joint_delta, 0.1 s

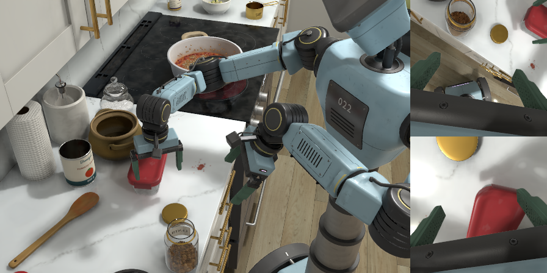R joints 62 37 -57 86 66 -103 -43, 510 -246 101, 0 0 -100, 99 -13 0, 110. L joints 99 29 -87 118 -102 75 -109, 422 11 250, 36 -30 -88, -37 -91 16, 110. Torso joints 382. Camera 848 681 1007, -36 -69 -63, -89 46 0

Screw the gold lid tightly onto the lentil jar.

R502475483498497506445500 L454547481531399420455500
